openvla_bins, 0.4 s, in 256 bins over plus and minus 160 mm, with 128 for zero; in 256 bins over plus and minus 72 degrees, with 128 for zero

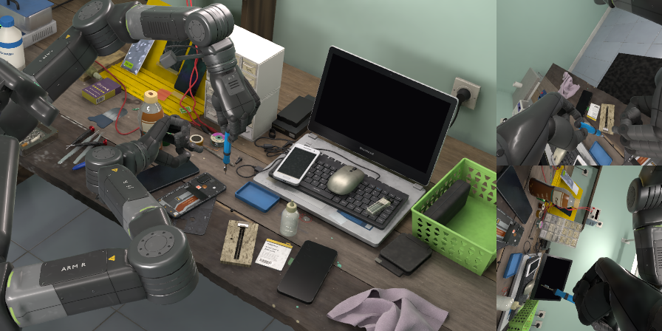R -102 -33 1666, 92 16 36, -11 -78 61, 0, tips 23 45 83, 17 49 125, 6 44 74, -10 40 68, -22 38 62. L -39 -63 1642, -5 64 76, -54 -66 52, 2, tips 15 -35 124, 17 -58 125, 6 -45 63, -10 -43 56, -22 -42 51. Camera 1264, 7 -77 -63

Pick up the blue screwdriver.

122 138 148 142 131 149 0 127 126 127 128 128 128 128 128 128 128 128 128 128 128 128 122 122 154 124 130 130 0 129 128 128 128 128 128 128 128 128 128 128 128 128 128 128
